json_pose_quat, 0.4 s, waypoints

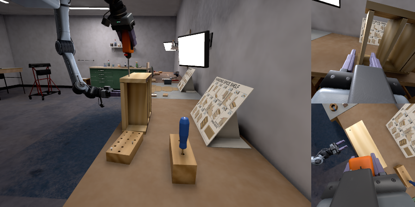R 451 -25 1299, 24 50 -83, 90 -44 0, 46. L 368 204 998, 99 -14 -1, -14 -99 0, 45. Base. Camera 519 -817 1227, 8 96 -28, 100 -8 2
{"right": {"position": [0.451, -0.025, 1.299], "rotation": [0.154, -0.811, -0.508, -0.248], "gripper": 0.046}, "left": {"position": [0.368, 0.204, 0.998], "rotation": [0.049, 0.708, -0.050, 0.703], "gripper": 0.045}, "base": [0.000, 0.000, 0.000]}

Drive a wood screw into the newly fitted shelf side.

{"right": {"position": [0.450, -0.025, 1.286], "rotation": [0.154, -0.815, -0.497, -0.254], "gripper": 0.036}, "left": {"position": [0.367, 0.204, 0.998]}}
